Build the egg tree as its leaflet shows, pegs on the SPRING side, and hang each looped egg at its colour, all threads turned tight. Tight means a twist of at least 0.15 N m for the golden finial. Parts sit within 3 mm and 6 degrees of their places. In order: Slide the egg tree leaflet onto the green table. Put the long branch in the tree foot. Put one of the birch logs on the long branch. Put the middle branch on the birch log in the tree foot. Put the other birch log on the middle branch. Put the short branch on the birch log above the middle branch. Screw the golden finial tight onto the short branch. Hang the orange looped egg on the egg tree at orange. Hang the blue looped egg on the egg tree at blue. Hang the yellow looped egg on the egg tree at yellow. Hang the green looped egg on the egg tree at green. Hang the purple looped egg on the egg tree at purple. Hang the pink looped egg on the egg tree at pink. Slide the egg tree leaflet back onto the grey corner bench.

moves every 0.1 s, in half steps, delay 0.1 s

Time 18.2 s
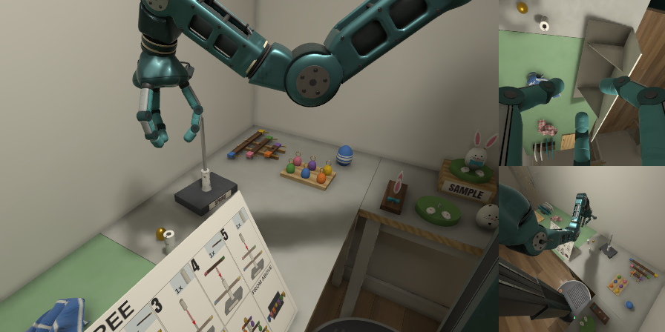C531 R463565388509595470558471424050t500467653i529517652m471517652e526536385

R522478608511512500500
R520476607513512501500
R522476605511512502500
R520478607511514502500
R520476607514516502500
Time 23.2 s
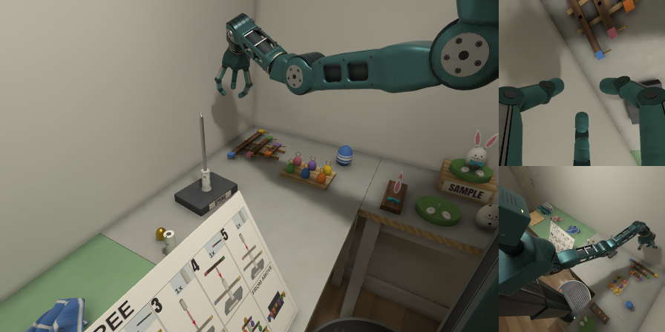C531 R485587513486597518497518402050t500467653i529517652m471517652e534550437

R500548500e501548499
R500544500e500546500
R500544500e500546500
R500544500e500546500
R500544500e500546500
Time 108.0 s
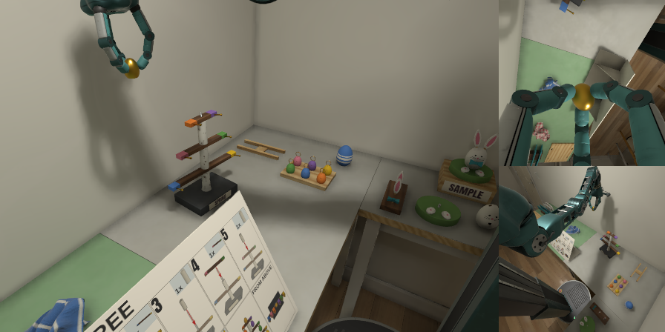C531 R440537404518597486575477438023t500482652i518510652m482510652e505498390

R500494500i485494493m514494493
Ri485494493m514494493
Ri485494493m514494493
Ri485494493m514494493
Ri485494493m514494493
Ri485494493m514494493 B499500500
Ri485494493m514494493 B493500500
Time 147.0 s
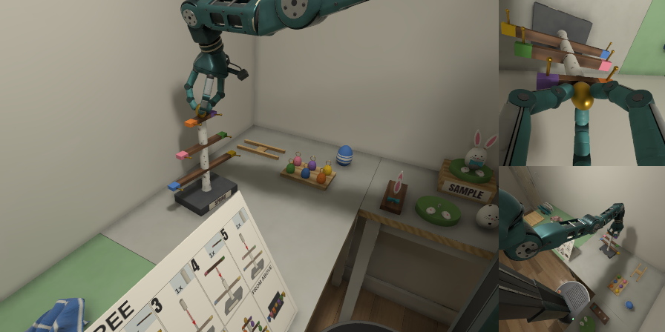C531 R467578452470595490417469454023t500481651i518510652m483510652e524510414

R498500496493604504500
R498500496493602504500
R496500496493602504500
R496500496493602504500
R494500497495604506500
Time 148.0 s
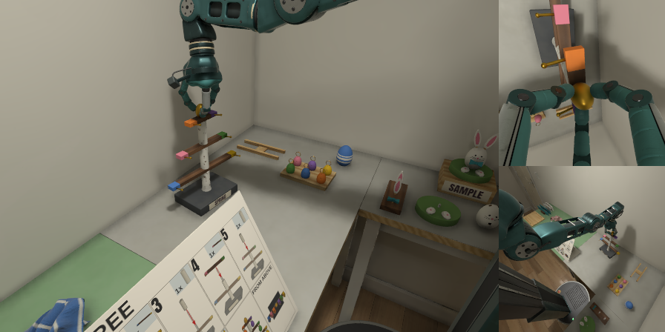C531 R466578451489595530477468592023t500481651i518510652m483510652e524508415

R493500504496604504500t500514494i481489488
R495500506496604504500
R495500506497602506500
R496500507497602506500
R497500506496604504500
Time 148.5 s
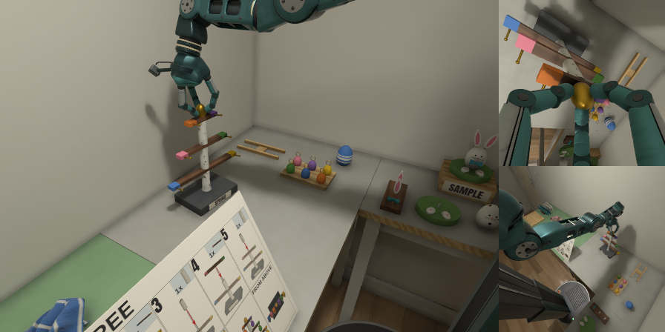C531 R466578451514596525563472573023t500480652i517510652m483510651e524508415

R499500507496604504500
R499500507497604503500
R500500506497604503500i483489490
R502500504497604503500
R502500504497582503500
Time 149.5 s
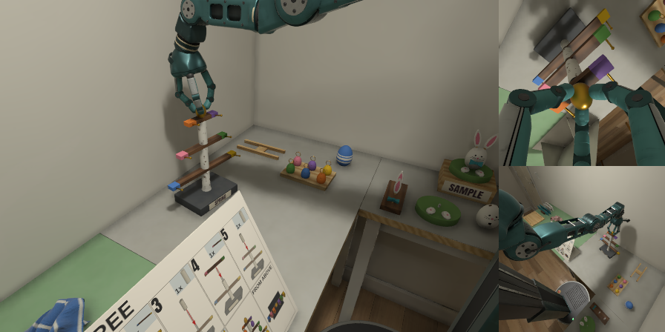C531 R466578452522597493591477466022t500480652i516509651m483510652e524509415

Rt500507497i492495496m510494495
Rt500499500i499500500m501500500
Ri501500500m499500500
Rt500499500i502501500m499501500
Rt500498500i502501500m499501500
Rt500497500i502501500m498501500
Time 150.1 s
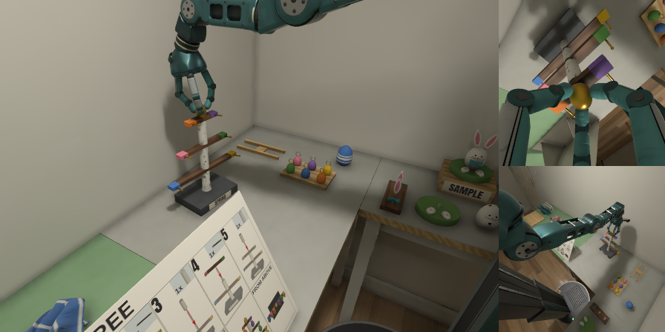C531 R466578452522597493591477466026t500478652i517510651m481511653e524509415

Rt500490500i508505501m492505500
Ri509505501m491505500
Rt500493500m493504500
Ri505503501
hold
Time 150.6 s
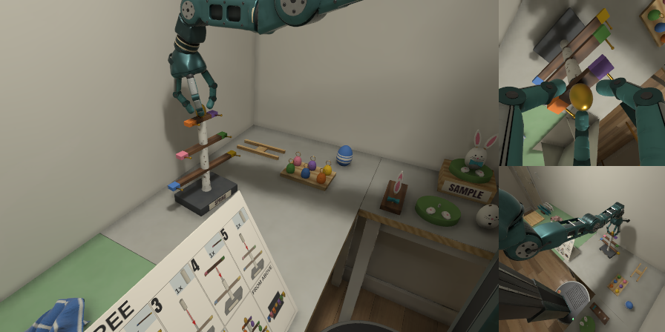C531 R466578452522597493591477466045t500468652i526515652m473516653e524509415

hold
hold
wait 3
R500480500
R503460500
R513452507
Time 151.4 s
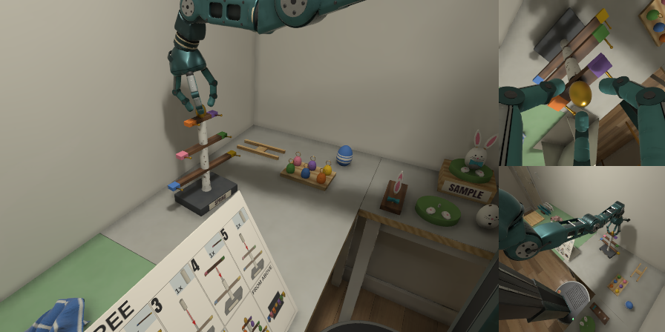C531 R466574452522597493591477466048t500468652i528516653m472516653e525511414

R530458515503500500500
R560486526506498500500
R589518531510498498500
R601540526513496498500
R603548519515494495500
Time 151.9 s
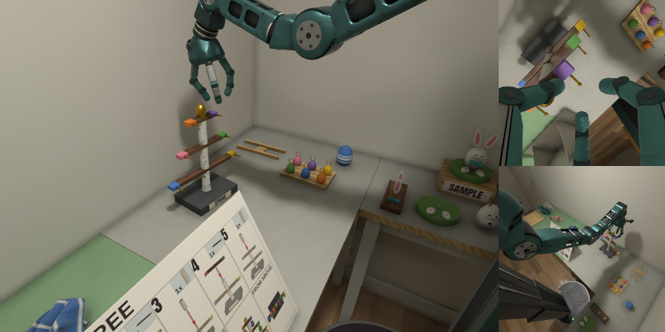C531 R480572458522598499592480465048t500468652i528516653m472516653e533524414

R598554510517494491500
R593560503519492488500
R589568499522490485500
R588570497525486482500
R586572499526484481500
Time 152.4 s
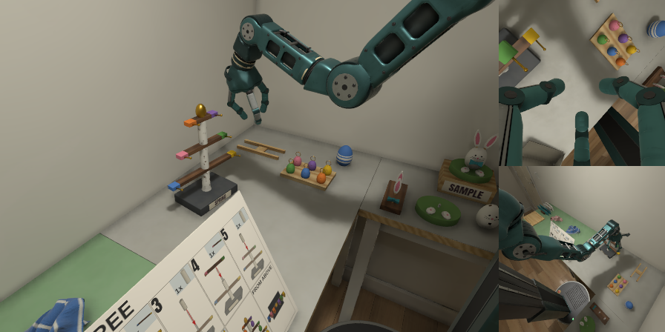C531 R508589460531593521592476470048t500468652i528516653m472516653e556548401

R585574500529484481500
R585576500529484478500
R585576500529482478500
R585574500526482481500
R588574500525484482500
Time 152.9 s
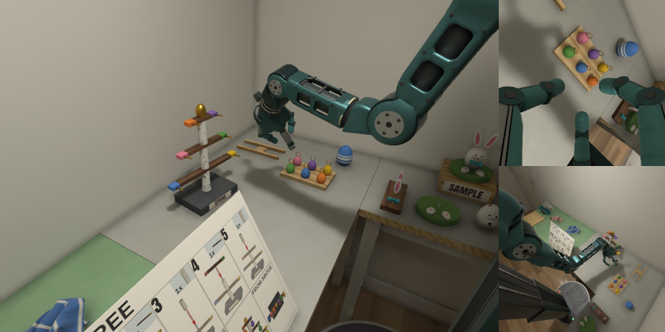C531 R529607461541578547591467476048t500468652i528516653m472516653e571558389

R589574499524484486500
R586574496521486489500
R582574495515488492500
R572570496511490494500
R552558503508494497500
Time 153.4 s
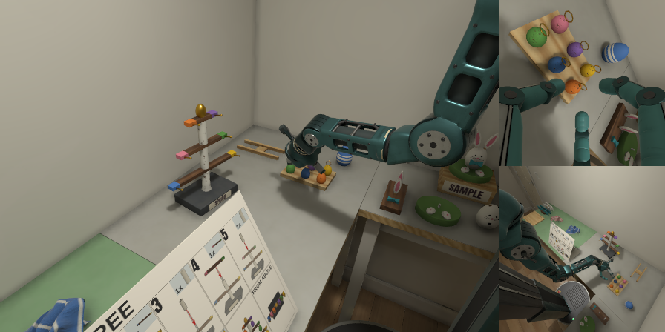C531 R552626461541564565590461481048t500468652i528516653m472516653e587562376

R530540509504496498500
R514520508
hold
hold
hold
R505512510500502500500
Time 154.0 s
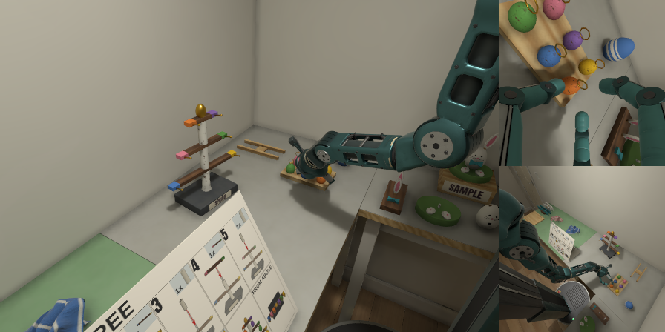C531 R558633462540562568590460483048t500468652i528516653m472516653e589562375

R512526522
R515532528500502500500
R514532526
R512528522
R510524518
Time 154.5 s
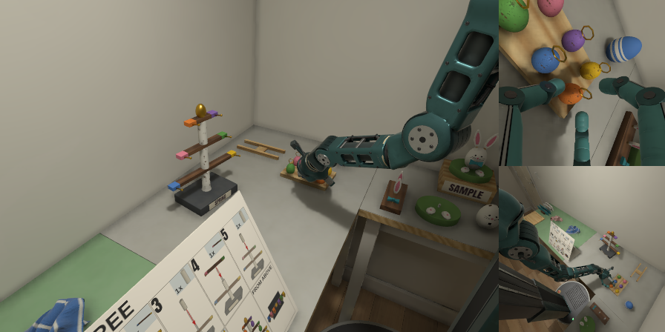C531 R561640467541562567590460481048t500468652i528516653m472516653e585561380

R507512510
hold
hold
Rt500509500i510506500m508495500
R500502500i516509502
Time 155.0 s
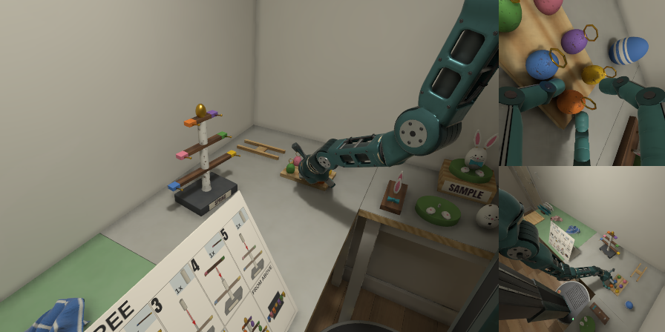C531 R563643470541562567590460481048t500468652i528516653m472516653e583561384

Ri516509502
R500500500i517510500
Rt500504500i517510499m505497499
Rt500505500i517510498m507496498
Rt500506500i513507499m508495497
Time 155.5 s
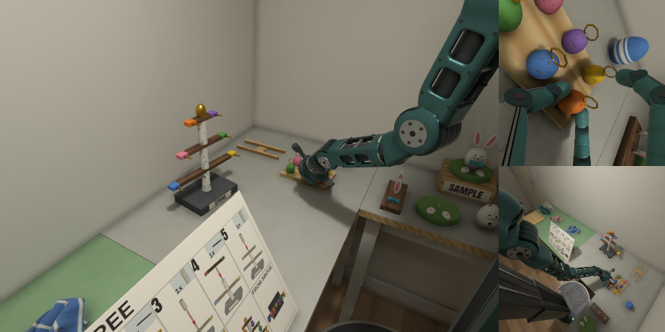C531 R562643470541562567590460481058t500475653i553530654m478513653e583561384

Rt500507499m509495496
Rt500508497m510494495
Rt500508495m511494494
hold
hold
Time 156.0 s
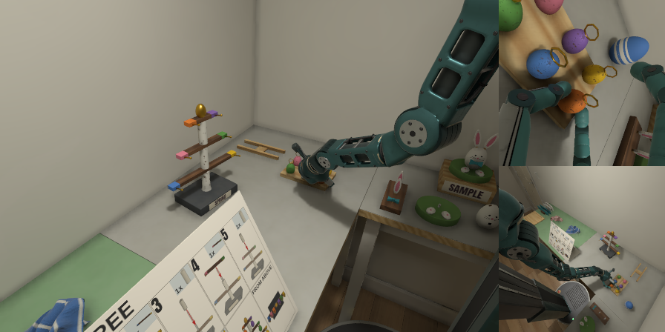C531 R562643470541562567590460481064t500476653i562536653m479512653e583561384

R500488500
R500476500
R500474500
R500476500
R500486500
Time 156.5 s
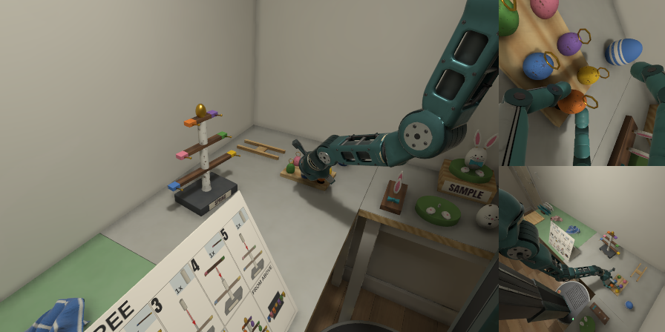C531 R562639470541562567590460481064t500476652i562536653m479512652e585561381

hold
hold
hold
hold
R486490492500494500500
R470478483500484500500
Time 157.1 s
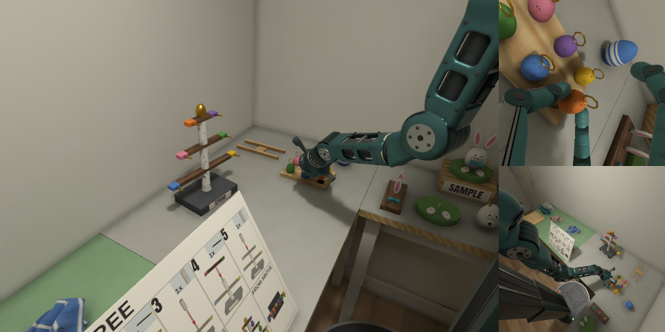C531 R562637470541562567590460482064t500476652i562536653m479512652e586561380

R449464469500474497500
R435454461498466496500
R424448459498460496500
R421448459499458499500
R419448460500456500500
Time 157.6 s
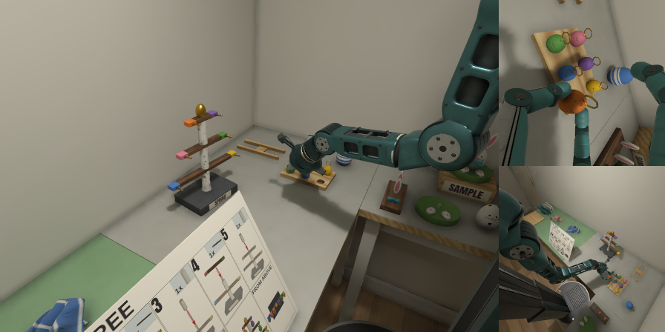C531 R543625460519561577590458512064t500476652i562536653m479512652e591562372

R418448459501456499500
R417448460501456499500
R417450463500456500500
R414450466501456501500
R411452466503458500500
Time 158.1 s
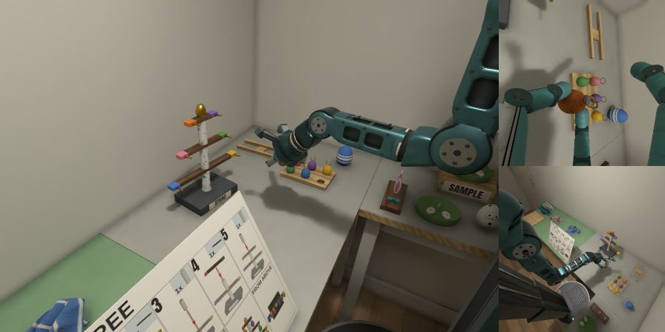C531 R523612450490561579579457543064t500476652i562536653m479512652e593562370

R411454469501458501500
R411454472500458503500
R413454470499460501500
R411454469499460501500
R411452469497458503500
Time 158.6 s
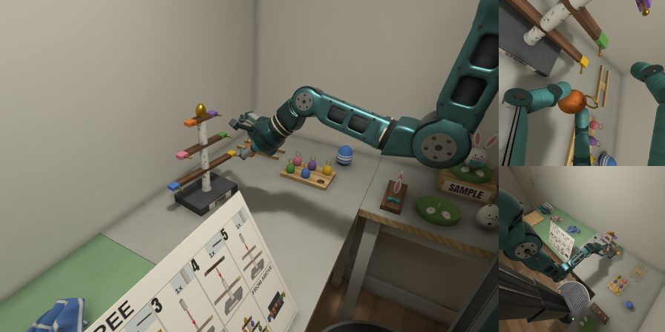C531 R495598440458559568555457571064t500476652i562536653m479512652e584561377

R414452469496456504500
R417452474496458504500
R424458481496464504500
R439472492497474503500
R458486501499484501500
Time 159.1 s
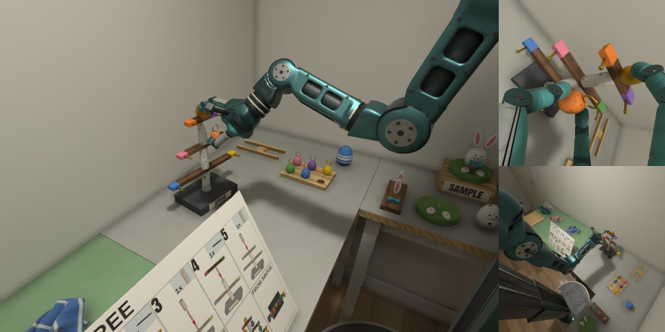C531 R475588434437559550531461587064t500476652i562536653m479512652e573559384

R479494505
R494498503499498501500
hold
hold
hold
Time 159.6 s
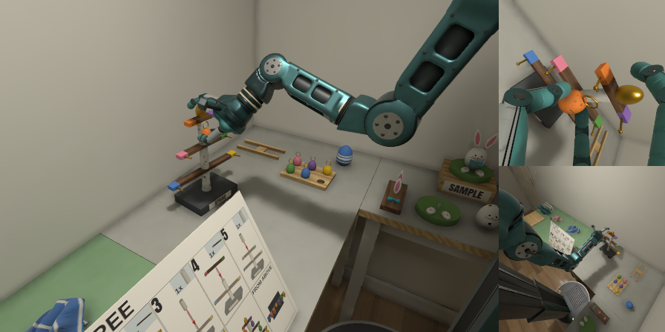C531 R471586434434559546527462588064t500476652i562536653m479512652e568557387

hold
R489506509
R478512518
R475510521500498500500
R478506518
R479504516
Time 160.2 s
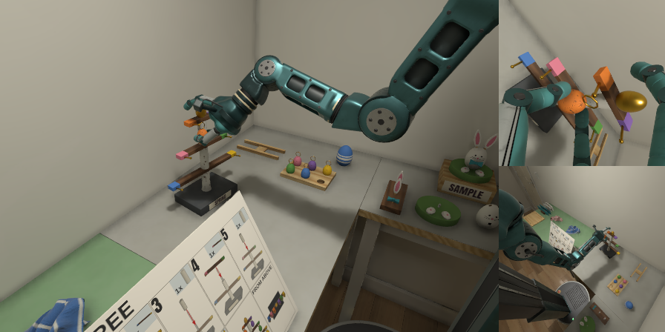C531 R468588437433559545526462589064t500476652i562536653m479512652e565556390

R483506512
R486508509
R489508509
R492504506
hold
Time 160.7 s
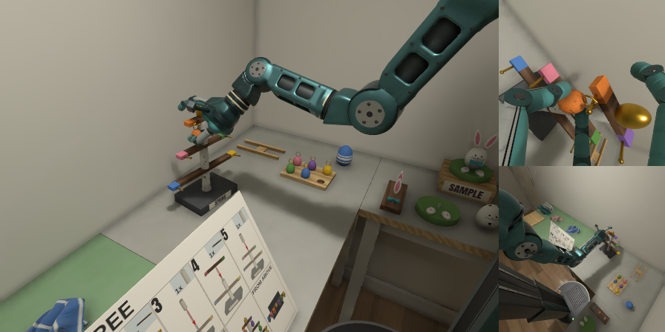C531 R463590440433559545526462589064t500476652i562536653m479512652e560553393

hold
hold
Rt500490500m492505500
Rt500486499
Rt500487499m492505499
Rt500495500m495503500
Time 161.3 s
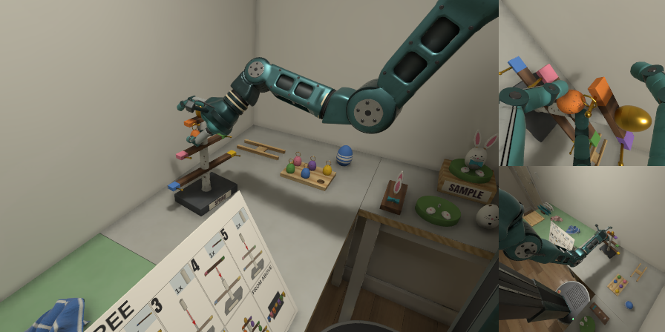C531 R463590440433559545526462589071t500469652i562536653m475514652e560553393

Rt500503501m500500501
Rt500506501
Rm502499501
Rm502499500
Rt500501500
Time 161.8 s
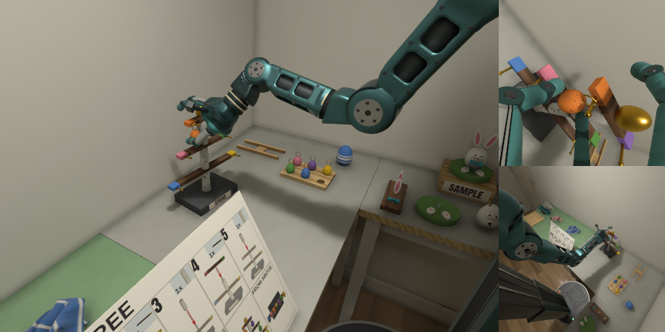C531 R463590440433559545526462589074t500468652i562536653m472516653e560553393

hold
hold
R515496490
R532492478
R543490472
R551490471501502499500
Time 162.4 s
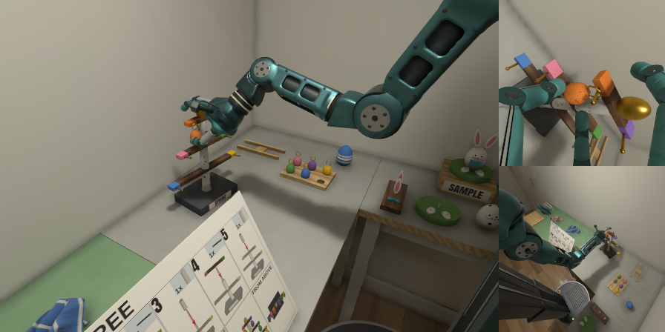C531 R467589437433559545526462589073t500469652i562536653m473516652e563555391

R567502481503512497500
R583518496504520496500
R591532511504528496500
R593542524504536493500
R592546534501542493500
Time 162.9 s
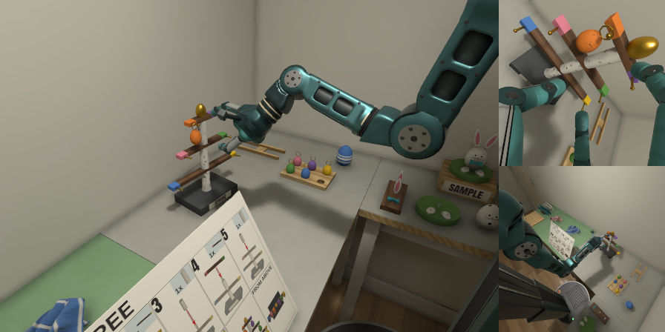C531 R488593436444560557539458582073t500469652i562536653m473516652e578560381

R589548540498544496500
R585550544496546496500
R582552544494546497500
R579554547493548499500
R579556547492550500500
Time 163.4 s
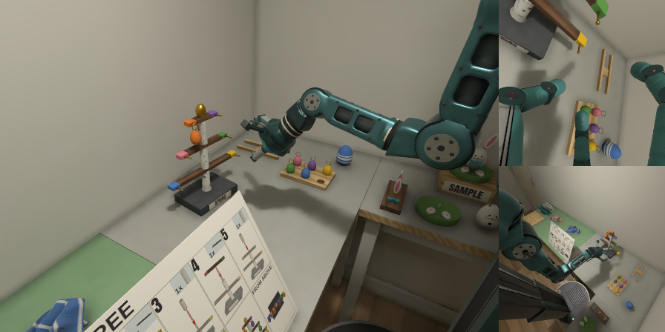C531 R512607448473564572567459562073t500469652i562536653m473516652e588562374

R579552547492550500500
R582552547492550500500
R581550548493548502500
R581550548493544502500
R577550547494538503500
